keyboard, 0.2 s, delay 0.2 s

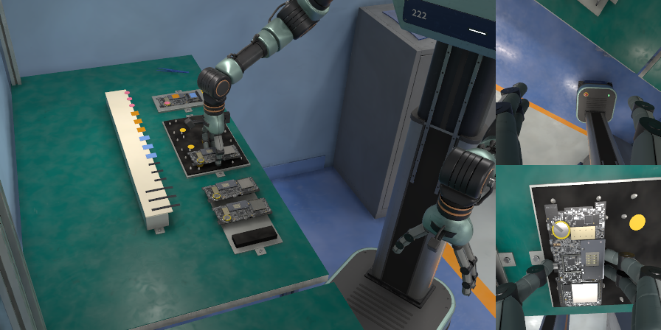R -64 975 1308, 0 100 0, -35 0 94, 63, tips 0 -41 145, 12 39 146, -12 39 147. L 392 802 727, 0 100 0, -77 0 64, 126, tips 0 75 145, 12 -74 147, -12 -74 147. Base. Camera 1004, 2 61 79, 100 -4 0

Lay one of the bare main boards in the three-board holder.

R> f2 x15
